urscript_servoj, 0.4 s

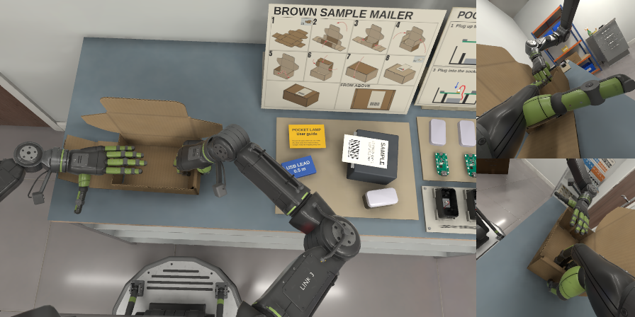R joints 52 41 -63 98 85 -68 -42, 439 -111 40, 0 -6 -100, 4 100 -6, 24, tips 16 31 123, 21 70 126, 4 71 125, -12 69 122, -28 90 109. L joints 39 45 -61 83 131 -54 -89, 432 100 10, -1 -52 -85, -4 85 -52, 96, tips 122 0 36, 26 -144 97, 5 -153 102, -17 -144 97, -38 -123 86. Torso joints 418. Base. Camera 163 -228 1014, 31 1 -95, 2 -100 0
servoj([0.9129, 0.7190, -1.0944, 1.7075, 1.4786, -1.1797, -0.7381]) # right
rq_move(190) # right
set_thumb([0.016, 0.031, 0.123]) # right
set_index([0.021, 0.070, 0.126]) # right
set_middle([0.004, 0.071, 0.125]) # right
set_ring([-0.012, 0.069, 0.122]) # right
set_little([-0.028, 0.090, 0.109]) # right
servoj([0.6890, 0.7851, -1.0626, 1.4527, 2.2789, -0.9343, -1.5564]) # left
rq_move(0) # left
set_thumb([0.122, 0.000, 0.036]) # left
set_index([0.026, -0.144, 0.097]) # left
set_middle([0.005, -0.153, 0.102]) # left
set_ring([-0.017, -0.144, 0.097]) # left
set_little([-0.038, -0.123, 0.086]) # left
set_torso([0.418])
set_base([0.000, 0.000, 0.0000])

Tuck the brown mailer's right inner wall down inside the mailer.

servoj([0.9126, 0.7185, -1.0942, 1.7072, 1.4769, -1.1803, -0.7378]) # right
rq_move(239) # right
set_thumb([0.017, 0.042, 0.120]) # right
set_index([0.021, 0.059, 0.123]) # right
set_middle([0.004, 0.065, 0.124]) # right
set_ring([-0.012, 0.066, 0.121]) # right
servoj([0.6878, 0.7833, -1.0608, 1.4505, 2.2770, -0.9372, -1.5521]) # left
set_thumb([0.122, 0.001, 0.035]) # left
set_index([0.027, -0.145, 0.095]) # left
set_ring([-0.018, -0.145, 0.097]) # left
set_little([-0.040, -0.122, 0.087]) # left
set_base([0.000, 0.000, -0.0005])
